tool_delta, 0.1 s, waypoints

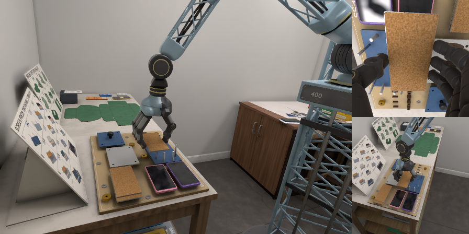R -54 354 752, -2 100 -1, -92 -3 -39, 72, tips 0 -50 176, 30 46 178, 0 46 178, -30 46 178. Camera 472, 3 32 95, 100 -9 0

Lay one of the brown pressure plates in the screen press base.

R453454492500499502486t500506500i500497500m500496500r500496500
